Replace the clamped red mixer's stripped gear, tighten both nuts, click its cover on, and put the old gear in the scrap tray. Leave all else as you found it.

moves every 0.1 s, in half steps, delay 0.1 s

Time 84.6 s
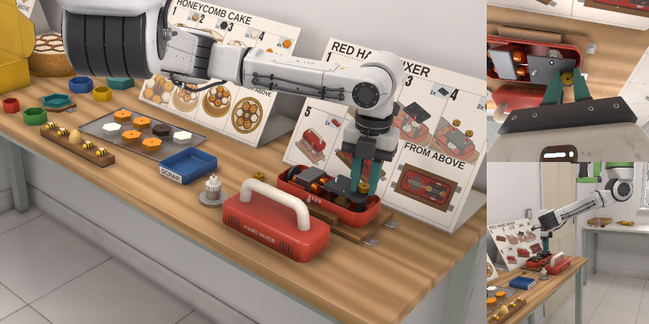C529 R564658525500600500598500480023e479600535

R501500502500390500500
R501500502500396500510
R500500503500434500508
R498500501500476500500
R500500500500496500500
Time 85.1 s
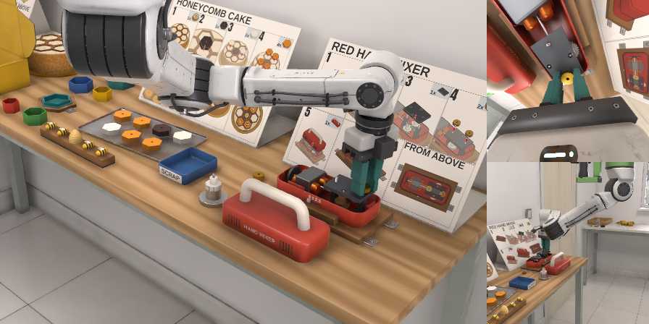C529 R564658526500600500583500556031e478608530

hold
hold
hold
hold
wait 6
R500500500500546500500
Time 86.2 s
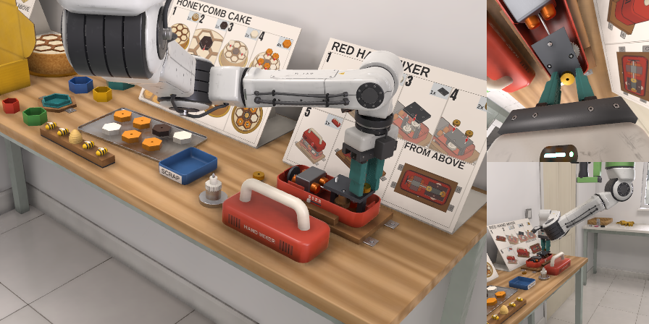C529 R564658526500600500582500557031e479608530

R500500500500590500500
R500498500500608500500
R499498498500610500500
R500498500502612499500
R500500500499612498500
